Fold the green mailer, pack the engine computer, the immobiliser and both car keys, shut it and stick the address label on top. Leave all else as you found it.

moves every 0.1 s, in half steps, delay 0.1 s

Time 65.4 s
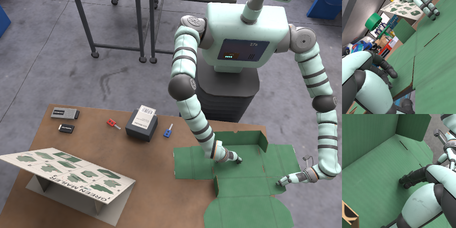C559 R572751336502600499600498505081t513492603i517589604m503590605e513654366 L629756312453587486584549525025t513487591i513435592m505463562e677705389

L480494499498500509500e482516503
Rm500497502 L489488501498500509500e485516506
L496480502497500507500e495508506
L497472500
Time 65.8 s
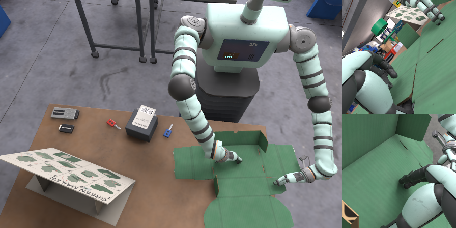C559 R572751336502600499600498505081t513492603i517589604m504590605e513654366 L626754312448584485580555524025t513487591i513435592m505463562e674708390

L497466500
Rm499497502 L492460501500500503500
L487458500500502503500
L477460500502504494500t500499499
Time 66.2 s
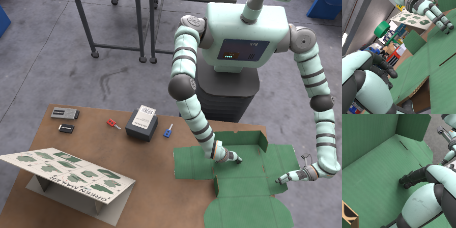C559 R572751336502600499600498505081t513492603i517589604m503590605e513654366 L624747312446583484579556523026t513487591i513435592m505463562e677708391

L470464499503506487500
L462468500504504485500
L456472498505500484500
L451480497505500484500t501499500
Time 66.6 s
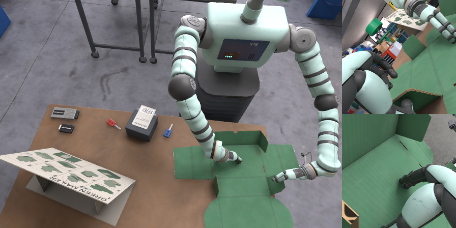C559 R572751336502600499600498505081t513492603i517589604m503590605e513654366 L618740312454588488585548522025t513487590i513435592m505463562e679704389

L447486496504500485500
Rm500497502 L447498496504496485500
L447508496504494485500t500499499
L451518497504492485500
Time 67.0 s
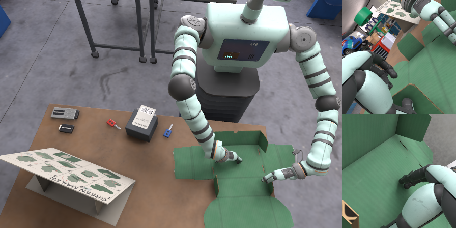C559 R572751336502600499600498505081t513492603i517589604m503590605e513654366 L607739311465593490589537526025t514487591i513435592m505463562e676700384

L454524497504492485500e473488476
L461528497503494487500
L471530497503494490500
L477528500503496493500
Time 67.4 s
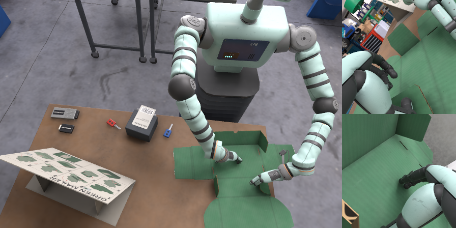C559 R572751336502600499600498505081t513492603i517589604m503590605e513654366 L598745310475596491591527531025t513486590i513435592m505463562e670698379

L484524500503498493500t501501501
L490520500502498494500
L496514499501498496500
L497508500
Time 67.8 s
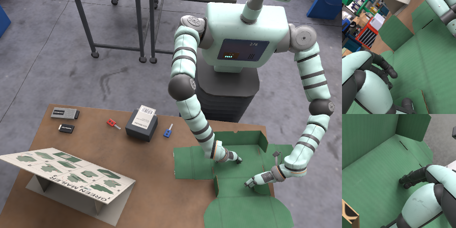C559 R572751336502600499600498505081t513492603i517589604m503590605e513654366 L595750310480598493592522533025t514487590i513435592m505463562e666698378

hold
hold
hold
hold
Lt499500500
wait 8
L504488498499500502500
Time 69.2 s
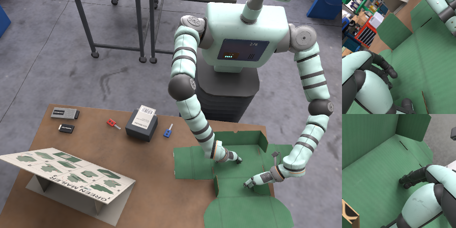C559 R572751336502600499600498505081t513492603i517589604m503590605e513654366 L594751310480598493592521534025t513487590i513435592m505463562e665699378

L511474496498502506500
L522464492497504507500
Rm500496502 L533458491497504510500
L543460491496506515500
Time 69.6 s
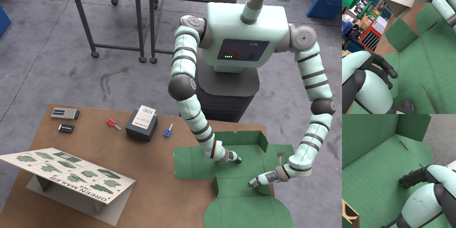C559 R572751336502600499600498505081t513492603i517589604m503590605e513654366 L598745309476597491591525532025t513487590i513435592m505463562e668698378

L550466489496508515500
L550478489496508515500
L547490486491508511500
L538510469465512490500
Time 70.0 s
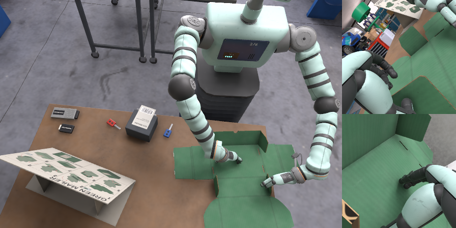C559 R572751336503600499600498505081t513492603i517589604m503590605e513654366 L608739306465593489590536525025t513487590i513435592m505463562e672698380

L525526453440514473500
L503524458456510478500
L488514470
L487506484497500498500
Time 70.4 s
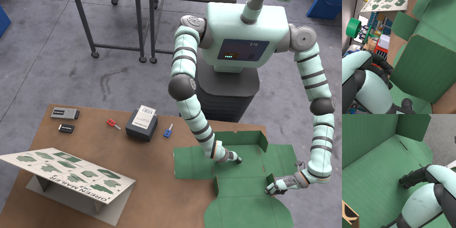C559 R572751336503600499600498505081t513492603i517589604m503590605e513654366 L612743297475590465595530508025t513487590i513435592m505463562e669700380

hold
L500498500
hold
Rm500496501
hold
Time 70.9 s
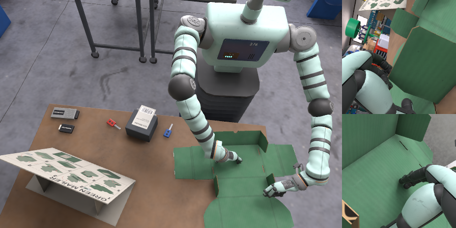C559 R572751336503600499600498505081t513492603i517589604m503590605e513654366 L611744296475590464595529508025t513487590i513435592m505463562e666700379

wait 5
Rm500496502
hold
hold
Rm500496503
hold
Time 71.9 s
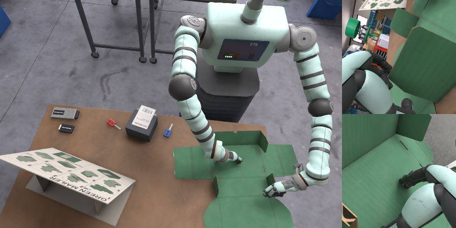C559 R572751336502600499600498505081t513492603i517589604m503590605e513654366 L611744296475590464595529508025t513487590i513435592m505463562e666700379

hold
hold
hold
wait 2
R498516503m499496502 L490498500
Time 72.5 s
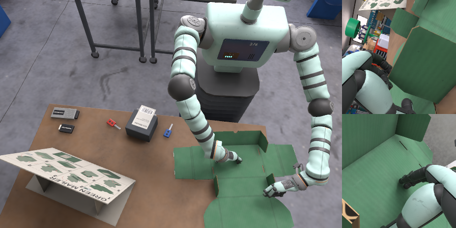C559 R572751336503600499600497505081t513492603i517589604m504590606e513654366 L611744296475590464595529508025t513487590i513435592m505463562e666700379

R498518503 L483498499
L489498504
L495498509
Rt501502500m500496501 L499494514
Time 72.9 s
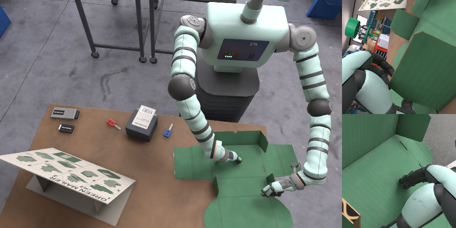C559 R572751336503600499600497505081t513492603i517589604m503590606e513654366 L608744296476590464595529508025t513487590i513435592m505463562e665700379

L500488516e521494506
L499480520502500501500e525490504
L498472524504500501500e528490507
L498468532504502501500t503500500
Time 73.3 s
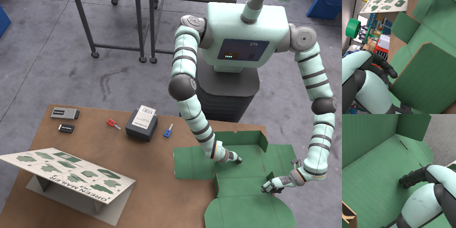C559 R572751336502600499600498505081t514492603i517589604m504590605e513654366 L608740300475590464595529508025t511487590i513435592m505463562e670699380

L498466537504502501500
L496468543507500501500
Rm498495503 L494474549507498501500t505500500
L493482553506494502500t506500500
